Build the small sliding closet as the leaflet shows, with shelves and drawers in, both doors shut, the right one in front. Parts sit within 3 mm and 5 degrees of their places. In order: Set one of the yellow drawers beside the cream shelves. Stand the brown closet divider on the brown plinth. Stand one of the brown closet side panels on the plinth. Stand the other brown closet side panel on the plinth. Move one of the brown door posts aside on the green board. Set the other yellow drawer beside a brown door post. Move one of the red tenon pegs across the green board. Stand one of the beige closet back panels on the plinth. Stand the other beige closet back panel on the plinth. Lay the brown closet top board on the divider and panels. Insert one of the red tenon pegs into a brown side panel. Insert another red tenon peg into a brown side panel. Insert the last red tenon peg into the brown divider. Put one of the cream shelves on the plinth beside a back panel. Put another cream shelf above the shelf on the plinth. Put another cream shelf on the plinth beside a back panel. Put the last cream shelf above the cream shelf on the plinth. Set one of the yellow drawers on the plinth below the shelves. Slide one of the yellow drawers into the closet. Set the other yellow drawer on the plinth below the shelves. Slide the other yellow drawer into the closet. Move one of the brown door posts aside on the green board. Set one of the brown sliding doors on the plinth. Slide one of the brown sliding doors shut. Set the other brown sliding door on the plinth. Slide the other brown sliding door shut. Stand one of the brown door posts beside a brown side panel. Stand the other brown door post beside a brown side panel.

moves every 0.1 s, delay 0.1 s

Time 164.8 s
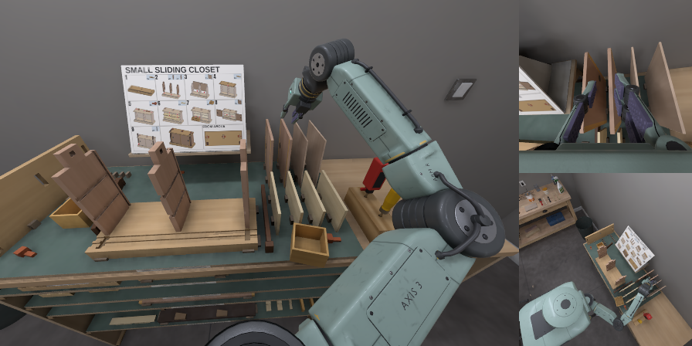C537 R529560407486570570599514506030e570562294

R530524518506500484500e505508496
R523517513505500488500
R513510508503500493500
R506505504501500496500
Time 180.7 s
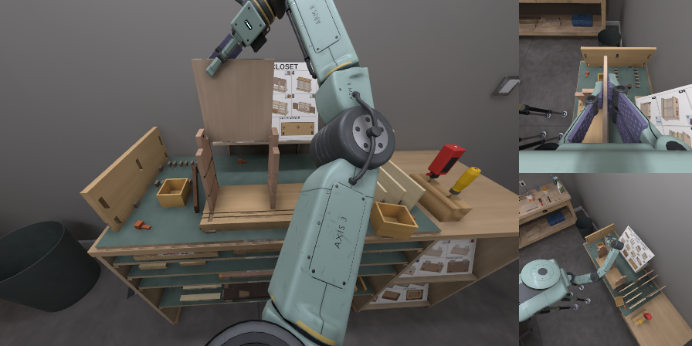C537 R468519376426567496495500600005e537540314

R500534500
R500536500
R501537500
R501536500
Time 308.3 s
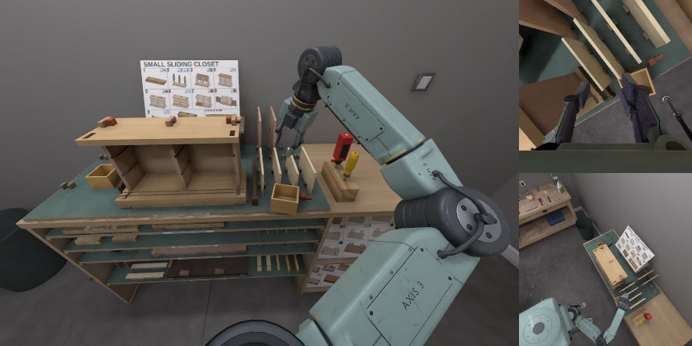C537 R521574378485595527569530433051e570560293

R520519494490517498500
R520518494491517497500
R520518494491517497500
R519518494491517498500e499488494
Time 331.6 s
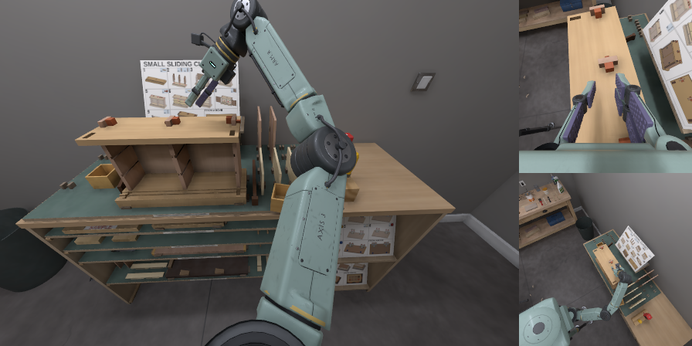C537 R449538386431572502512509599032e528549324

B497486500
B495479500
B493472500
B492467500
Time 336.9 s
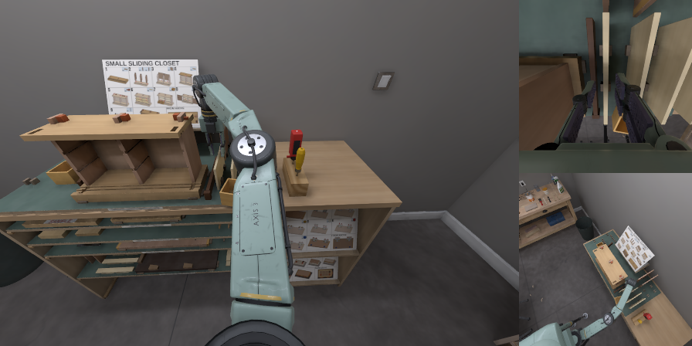C537 R453599409500600500600500505032e496556333

R501531500
R500523500
R500514500
R500508500501499500500
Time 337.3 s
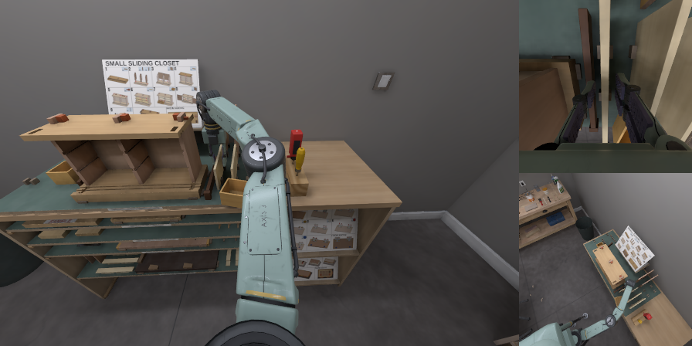C537 R453608409500600500600500505032e501560334

R500504500
R500501499500500500500
R500500500
R500500500500500500468
hold
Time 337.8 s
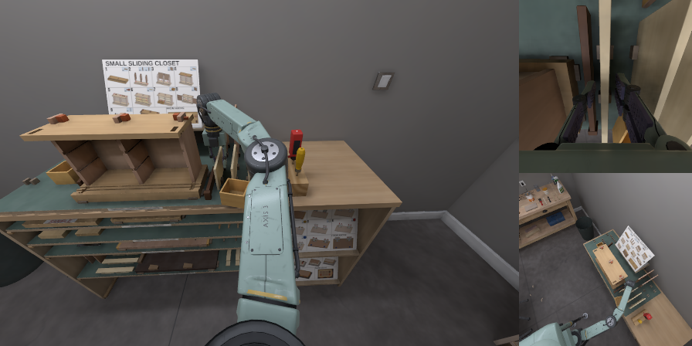C537 R453609409500600500600500505032e502560334

hold
hold
hold
hold
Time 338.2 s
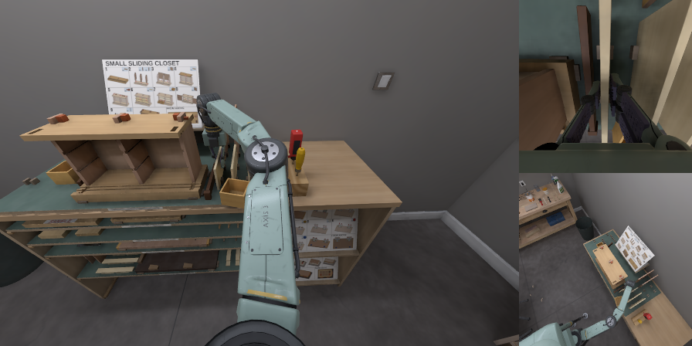C537 R453609409500600500600500505009e502560334

hold
hold
hold
hold
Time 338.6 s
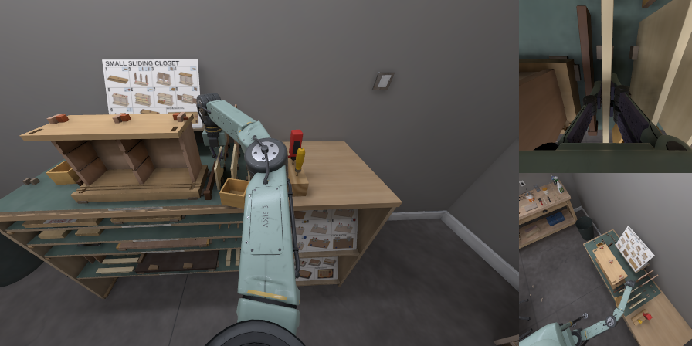C537 R453609409500600500600500505009e502560334

R500493500
R500484499
R500471494503497500500
R501462488506494500500
R502455480509490500500
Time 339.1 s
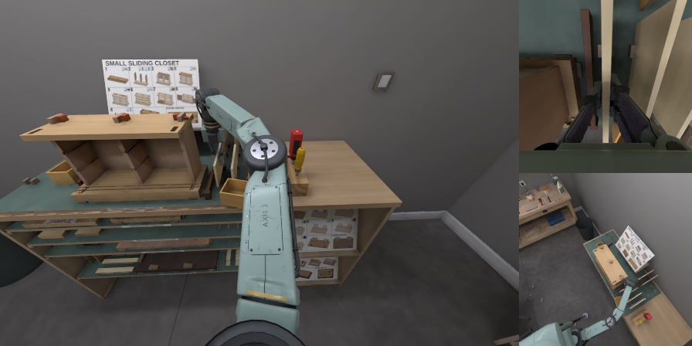C537 R453598407500600505600499509009e505554331

R503452474511488499500e537472482
R503453471512487499500e537479483
R503454471513486499500e535488485
R505460470513485499500e535497487
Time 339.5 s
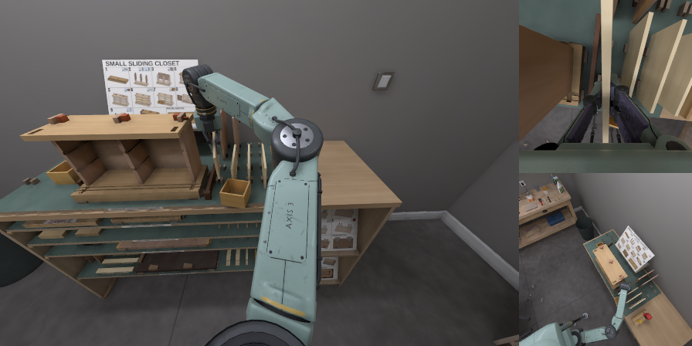C537 R454581397499598521597495525009e520545324

R507466469512485499500e535502487
R510477467511484499500e537502485
R512487466510484499500e539503482
R515497465509484499500e541508480
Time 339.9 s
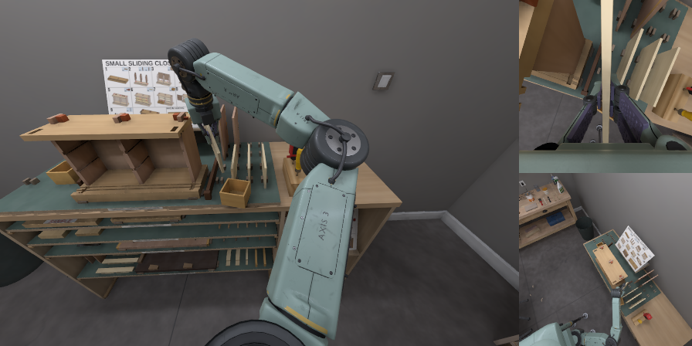C537 R458568381493592540587486547009e536545318

R517505463509483500500
R518511463508482500500
R519513463508482499500
R518513463507482499500
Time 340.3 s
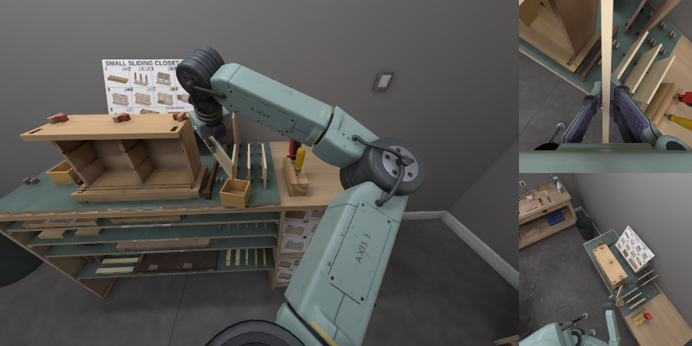C537 R464571368484586548575479562009e555553308

R516513462508483499500
R505509470510487496500
R491506478513491493500
R476507490514495490500
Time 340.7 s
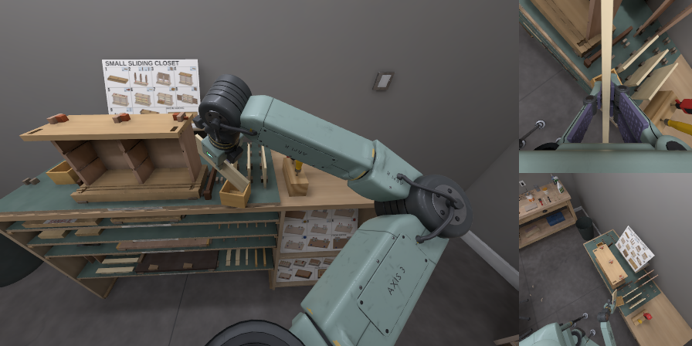C537 R468575353477578558558463573009e564559300

R468511500515497489500
R466514505516497489500e469481524
R465514505517497490500e463493532
R465513505516498490500e458496534
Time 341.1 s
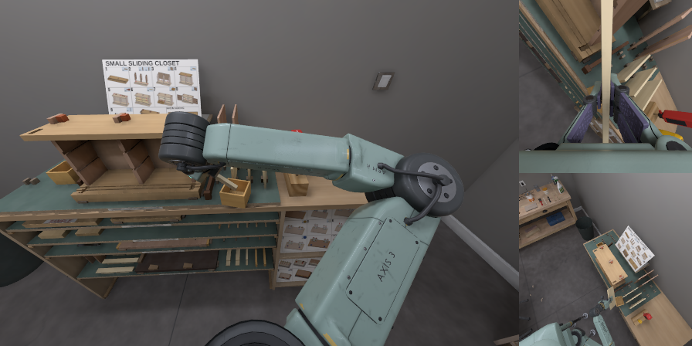C537 R454581354486566574547439563009e552551310

R465514505516498490500e453497533
R465514504516498489500e450492528
R465514504516498489500e447488523
R464513505516498489500e445498524
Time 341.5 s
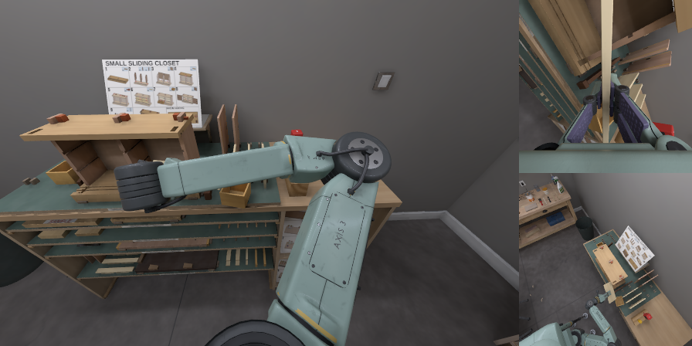C537 R439587355493548587534419547009e531547321

R465513505516497490500e445504521
R464514504517497489500e442501517
R465513504517498489500
R465513503516498489500
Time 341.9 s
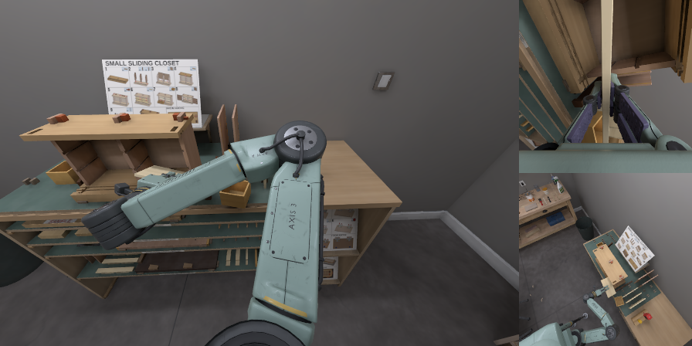C537 R426592357496529595521407530009e507548328

R465514504516498489500
R466514505515497490500e445501498
R469512505514498491500
R478508506510498493500
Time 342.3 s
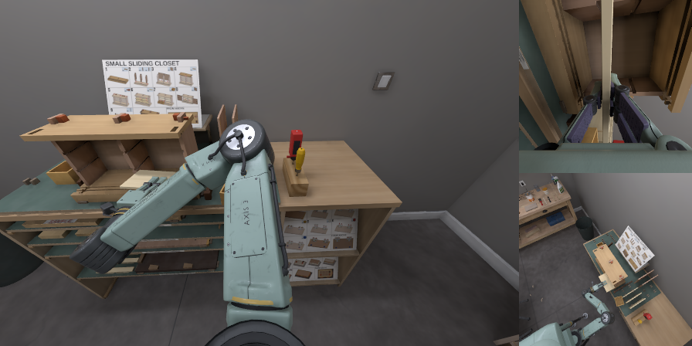C537 R411597359495507600505400507009e484548329

R488505507505499496500
R496502507
R499501505
hold
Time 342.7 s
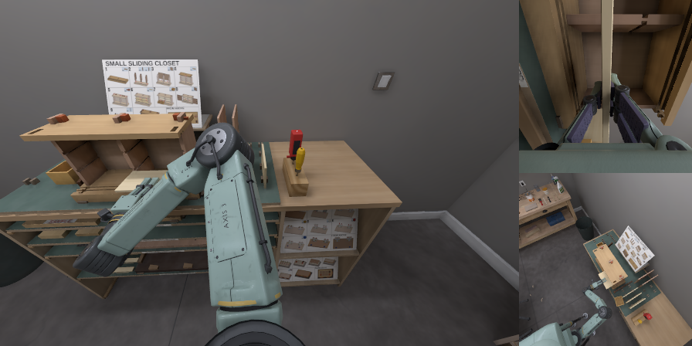C537 R406599362495500600500400500009e480550328

R500500501
hold
hold
R500500500501500499500
hold
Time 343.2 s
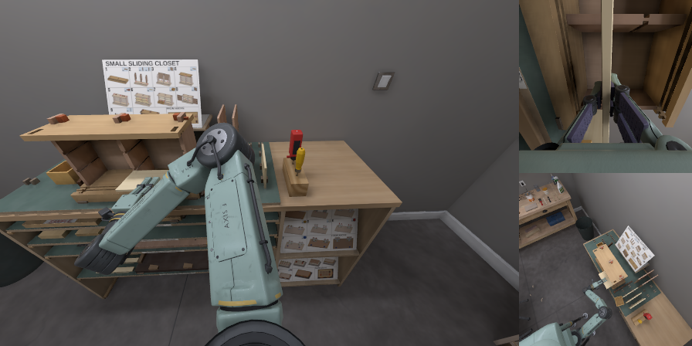C537 R406599362495500600500400500009e480550328

R500500500500500500500
hold
hold
R500499501
R499499502
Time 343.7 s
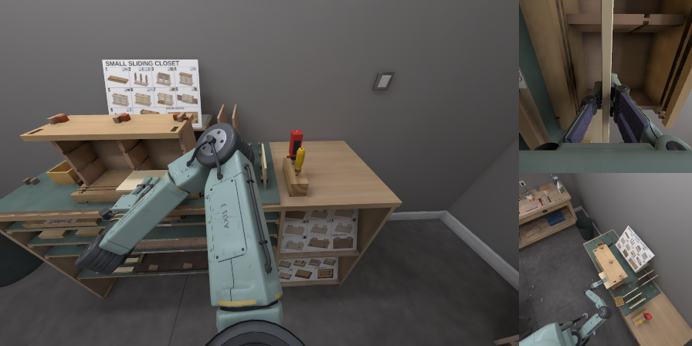C537 R406599362495500600500400500009e480550328

R499499503501500500500
R499500504
R499500505
R499500506
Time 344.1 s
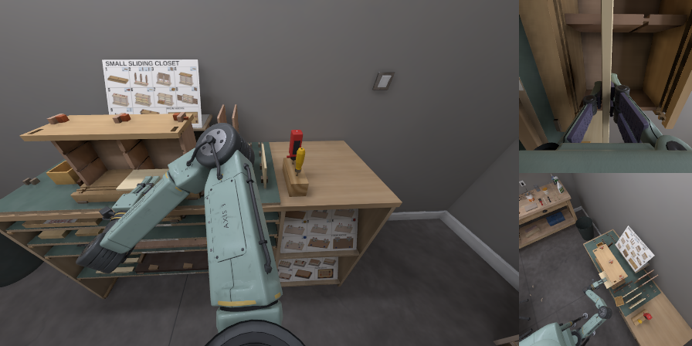C537 R406599364495499600500400499009e480550329

R500500506
R500500506
R500500506
R500500504
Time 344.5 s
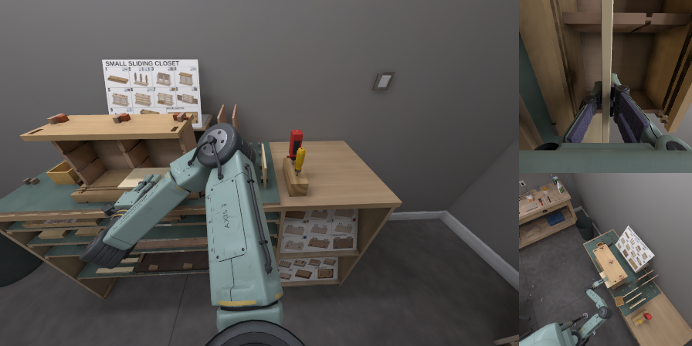C537 R406599366495499600500400499009e481550329

R500500502
hold
hold
hold
R500500503
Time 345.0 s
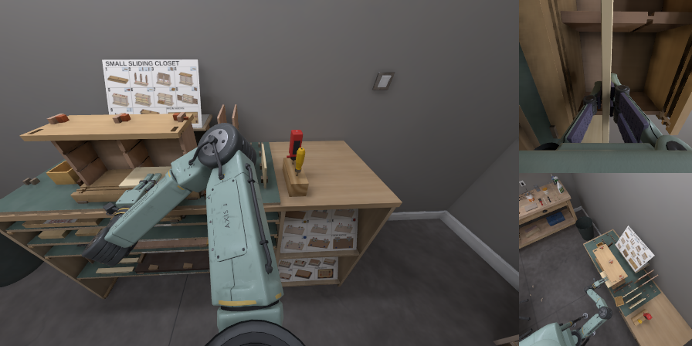C537 R406599367495499600500400499009e481550329

R500500508
R499500517
R499500526
R499500533
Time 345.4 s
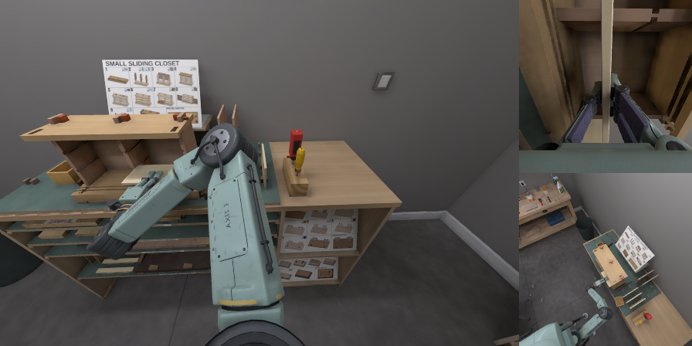C537 R405599376495499600500400499009e482550329

R499500535500500500500
R499499533
R499499528
R499500521
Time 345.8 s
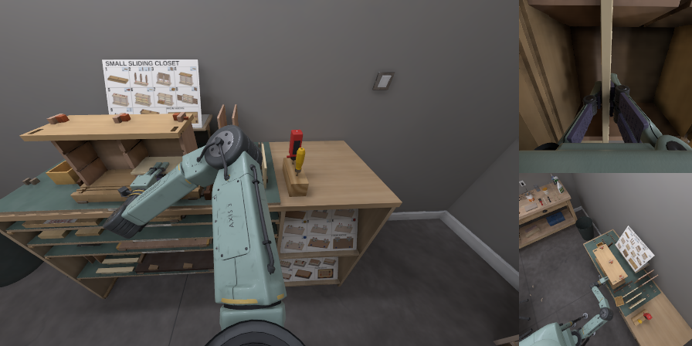C537 R405599389495499600500400499009e484552330

R499500513500500500500
R499499507
R500499504
hold
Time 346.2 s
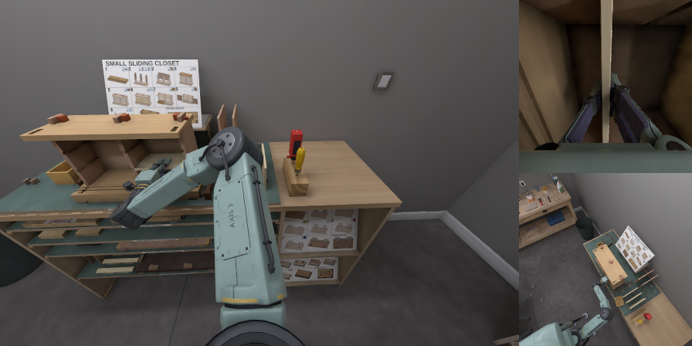C537 R404599391495499600500400499009e485553330

hold
hold
R500500500500500500518
hold
hold
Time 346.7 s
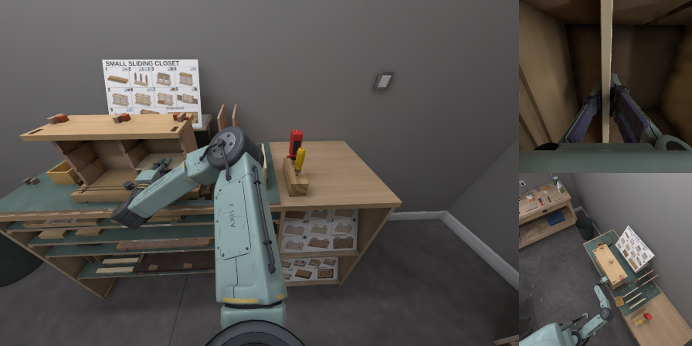C537 R405599392495499600500400499014e485552330

hold
hold
hold
hold
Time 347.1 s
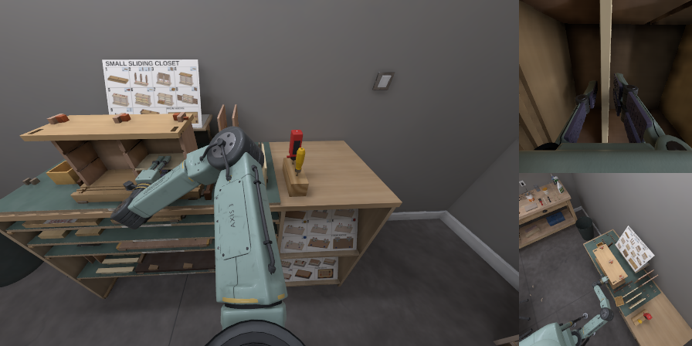C537 R404599392495499600500400499027e485552330

hold
R500500495
R500500487
R501500475500501500500
R503500467499501501506
R508499466496501503500
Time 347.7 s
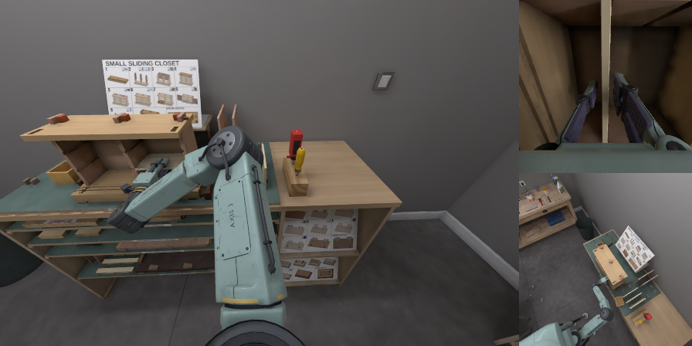C537 R405599384495500600500400500027e484551330

R515497472493503506500
R523496479490504508500
R527495485488505510500
R529494488486505511500
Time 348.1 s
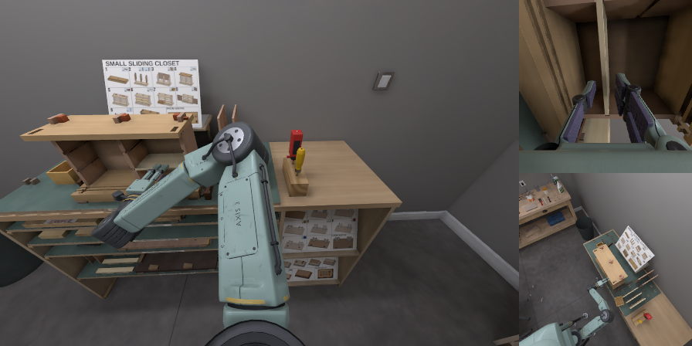C537 R412598373498511599509401511033e493549330

R530494488486505512500
R530494488486505512500
R530494489485505512500
R529493489485505512500
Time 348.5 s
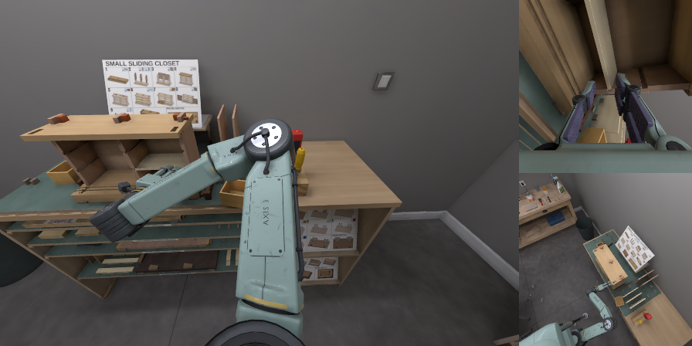C537 R426595367501534594529410532033e510548328

R529493489486505512500
R530494488486505512500
R530494489485505511500
R528492493486506511500
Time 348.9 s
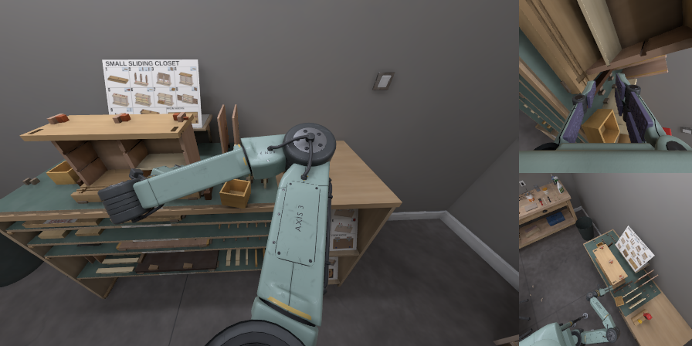C537 R437592363500550586544422545033e527550325

R528489499486507511500
R527486510487508511500
R526483520488510511500
R525481526488511510500
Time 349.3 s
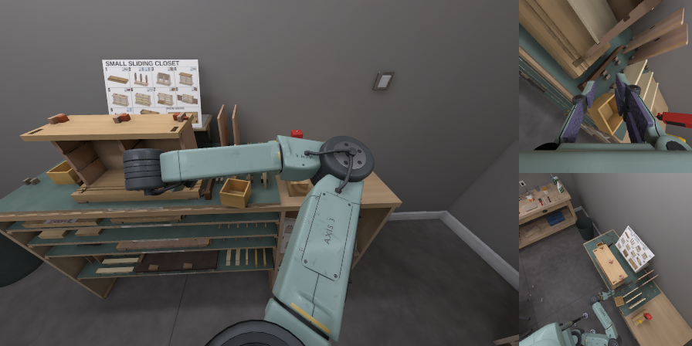C537 R448587364499566575560441553033e540555320

R524481529488511509500
R523482529487512508500
R521486528487512508500
R516495526488512506500
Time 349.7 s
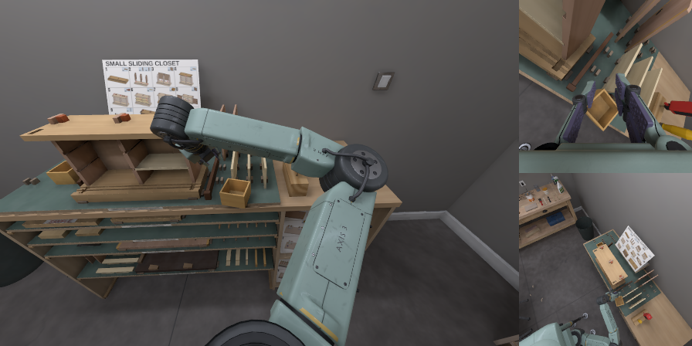C537 R459579377501581559578462550033e542557320

R513502525488513505500
R509507523488513505500
R507510523488513504500
R506511524487513504500
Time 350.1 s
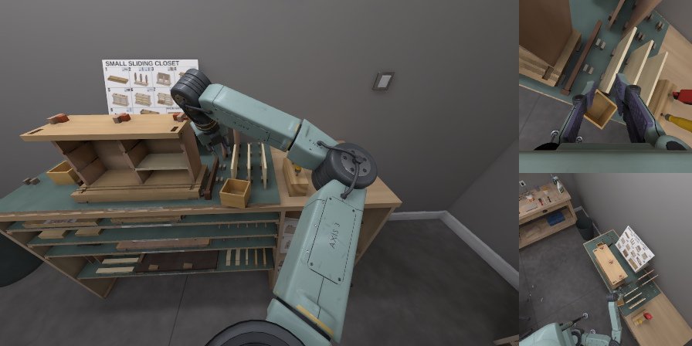C537 R463580387504589545587475542033e536558323

R506511523488513504500
R506512523488513504500
R506512523488513504500e477500509
R506511523488513504500e475496508
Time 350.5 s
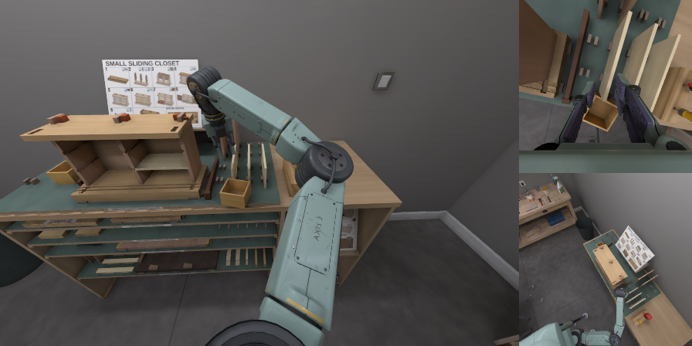C537 R466586398505597523596489526033e526559328

R506510522488513504500e472498508
R506510521488512504500
R505510520489511504500
R504507515493509503500
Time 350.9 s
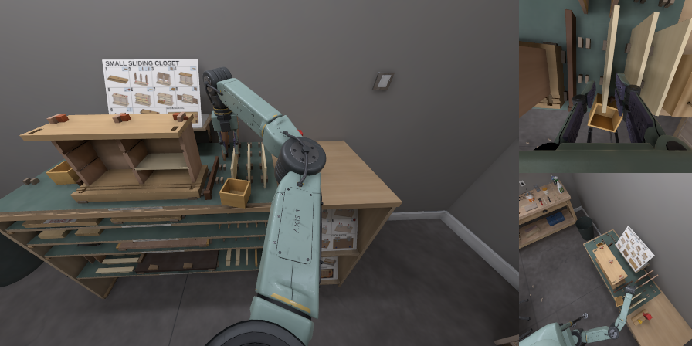C537 R468590406502600506599497511033e513559332

R503505509496506501500
R501502505
R500500502500500500500
hold
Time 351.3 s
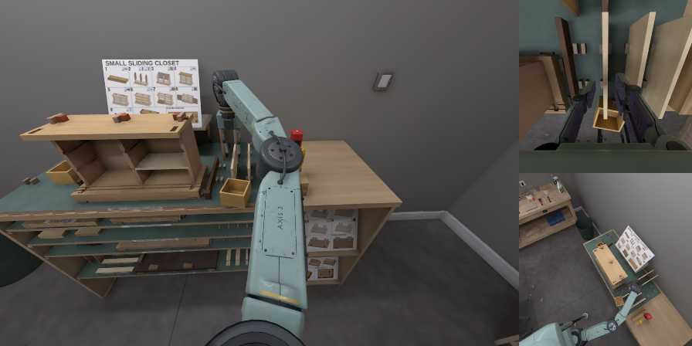C537 R469591409500600500600500504033e507559333

hold
hold
hold
hold
R500507500
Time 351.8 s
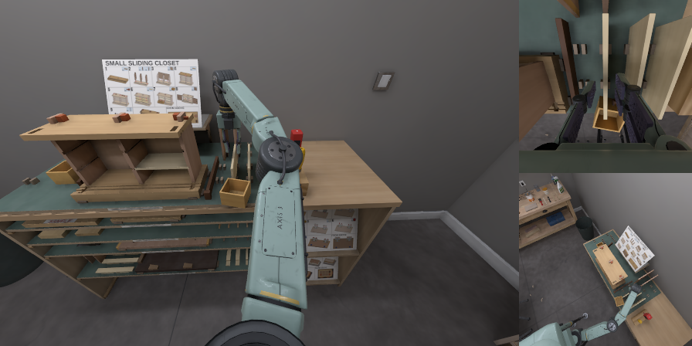C537 R469591409500600500600500505033e507559333

R500516501
R500527501
R500532501
R501530501
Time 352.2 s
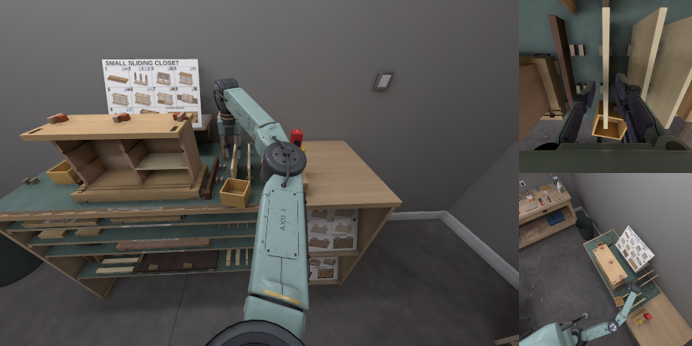C537 R469601410500600500600500505033e511564334

R500524501
R500515500
R500509500
hold
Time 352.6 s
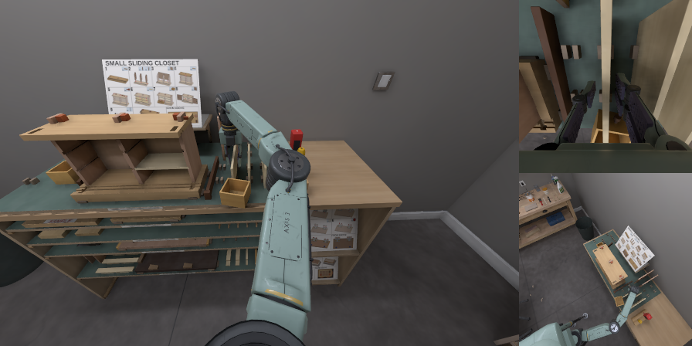C537 R469609410500600500600500505033e514568334

R500501500
R500500500500500500467
R500500500
hold
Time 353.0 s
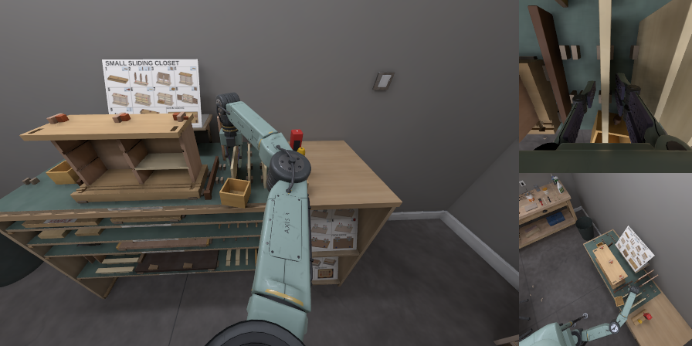C537 R469609410500600500600500505025e514568334

hold
hold
hold
hold
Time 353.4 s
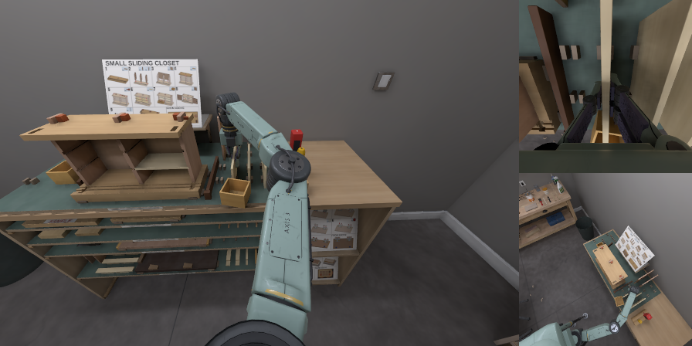C537 R469609410500600500600500505009e514568334

hold
hold
hold
R500493500
R500484500
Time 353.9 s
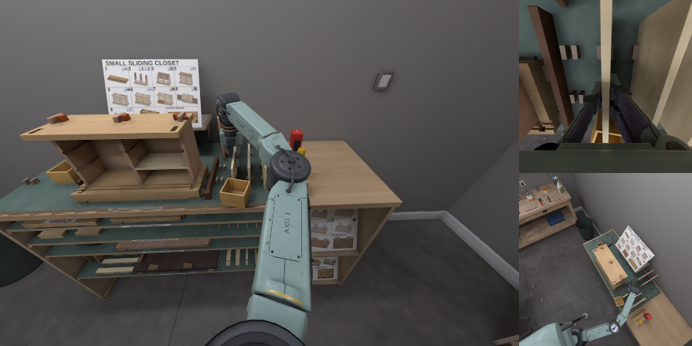C537 R469608410500600500600500505009e514568334

R500472498503497500500
R500464496505494500500
R500458495509490500500
R501456494511487500500
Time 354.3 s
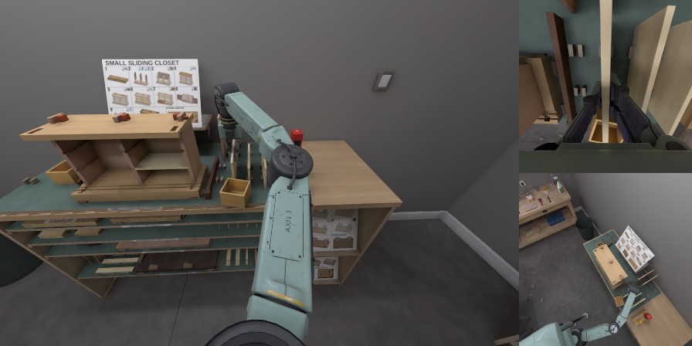C537 R469596409500600505599499511009e516561332

R501455493512485500500
R501454492512485500500
R500455492512485500500
R501456493512485500500
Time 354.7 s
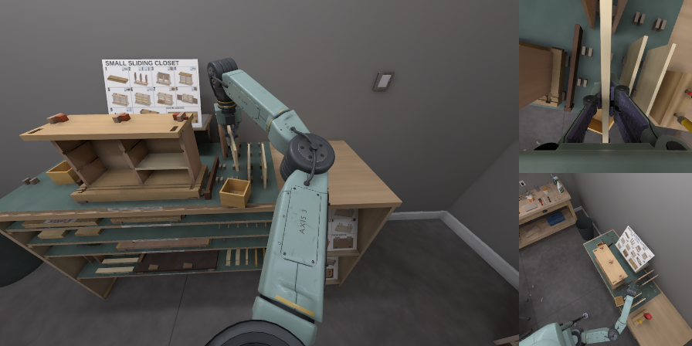C537 R469577406497597523595495531009e524552326

R502460491512485500500
R502466488512485499500
R503475485511485498500e524497488
R505484482510485497500
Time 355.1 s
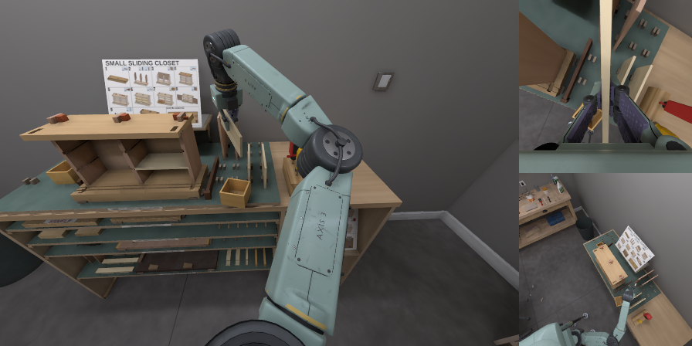C537 R470561401491592539586487550009e533548321

R508495478510485496500
R509503474509485494500
R510509471509484493500
R510513469509484493500
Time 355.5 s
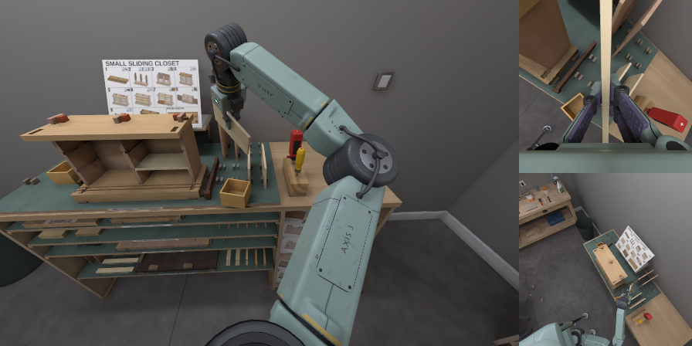C537 R474561390488585552569470566009e547551314

R508516468509485493500
R504515466509486492500
R495514464509488491500e519510485
R487515460510489490500e513505488
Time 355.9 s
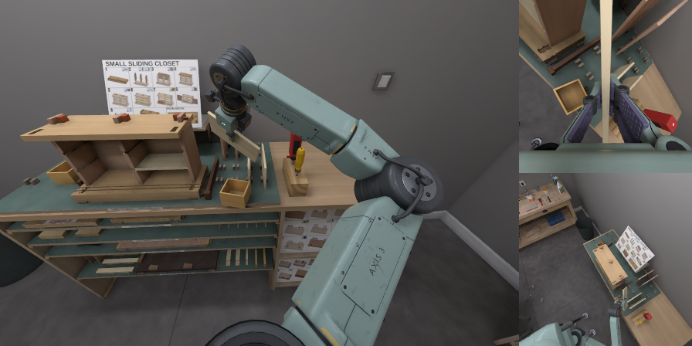C537 R476566378485579560552455572009e559557305

R478514460512491490500e505497493
R472512462513492490500e496488498
R466511471514494490500e485481506
R461510480515496490500e474477515
